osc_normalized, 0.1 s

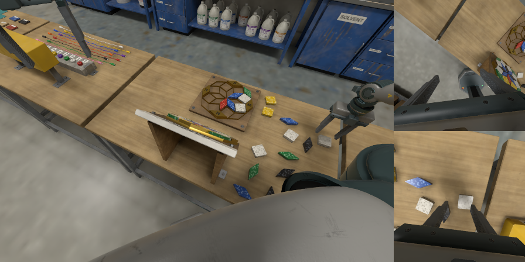R 306 -734 72, 0 0 -100, -72 -70 0, 70. L 620 173 470, 0 0 -100, 0 -100 0, 128. Base. Head -20 57. Camera 120 -26 735, 51 -19 -84, -34 -94 0

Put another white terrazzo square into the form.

[-0.009, -0.011, -0.017, 0.000, 0.000, 0.000, -0.09, 0.000, 0.000, 0.000, 0.000, 0.000, 0.000, -1.00, 0.000, 0.000, 0.000, 0.000, 0.000]
